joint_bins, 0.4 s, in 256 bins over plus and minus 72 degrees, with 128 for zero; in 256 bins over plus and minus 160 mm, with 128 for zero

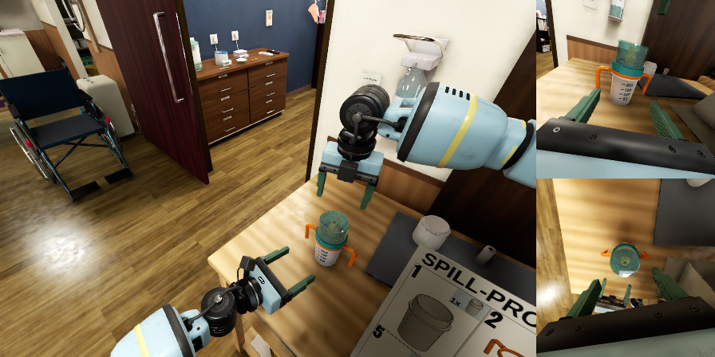R joints 109 41 -89 90 -89 92 82, 534 -235 238, -1 1 -100, -55 -84 0, 87. L joints 49 15 -68 83 -52 3 -93, 478 -129 74, 45 -89 -11, -89 -46 1, 84. Torso joints 471. Base. Camera 155 -12 621, 77 -11 -63, -14 -99 0

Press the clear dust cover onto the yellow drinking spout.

done
